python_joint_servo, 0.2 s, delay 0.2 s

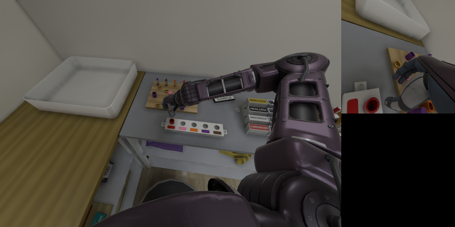R joints 97 50 -117 125 44 -50 71, 456 -100 65, -1 2 -100, 91 41 0, 34, tips 13 16 105, 20 63 105, 5 63 105, -8 34 55, -18 32 50. Torso joints 617. Head -14 54. Camera 121 -20 528, 56 -14 -81, -25 -97 0
arm.servo_j([1.688, 0.870, -2.049, 2.183, 0.763, -0.874, 1.242])
arm.gripper.move(0.034)
arm.move_thumb(0.013, 0.016, 0.105)
arm.move_index(0.020, 0.063, 0.105)
arm.move_middle(0.005, 0.063, 0.105)
arm.move_ring(-0.008, 0.034, 0.055)
arm.move_little(-0.018, 0.032, 0.050)
torso.move(0.617)
head.move(-0.250, 0.950)

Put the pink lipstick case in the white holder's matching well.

arm.servo_j([1.738, 0.778, -2.058, 2.021, 0.867, -0.850, 1.236])
arm.move_thumb(0.013, 0.016, 0.104)
arm.move_little(-0.017, 0.032, 0.050)
torso.move(0.613)
